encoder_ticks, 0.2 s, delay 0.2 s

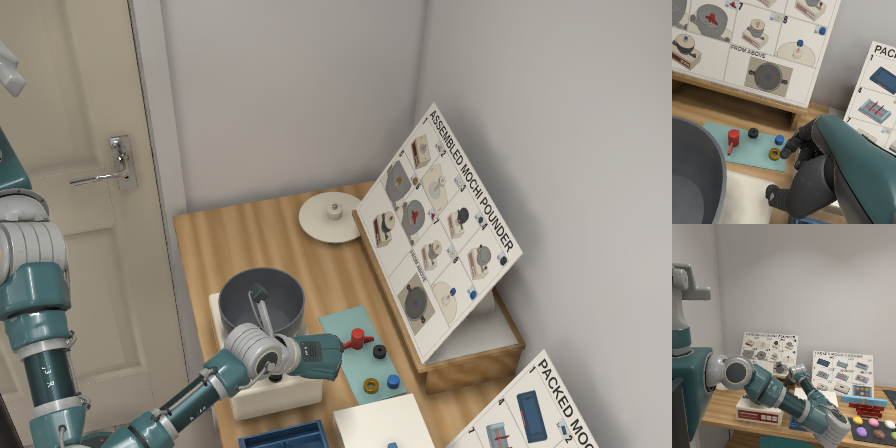R joints -27 57 24 118 53 -51 45, 458 -374 152, 23 34 -91, 92 -39 8, 21, tips 15 21 124, 16 72 125, 6 44 74, -10 41 66, -22 39 60. Torso joints 800. Base. Camera -43 -1171 1449, 39 58 -71, 85 -53 3
1744,2698,2321,3391,2646,1466,2555,21,15,21,124,16,72,125,6,44,74,-10,41,66,-22,39,60,800,0,0,2048

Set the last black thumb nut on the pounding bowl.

1833,2799,2179,3294,2722,1584,2365,22,15,21,124,15,72,125,6,44,74,-10,41,66,-21,40,59,799,0,0,2048
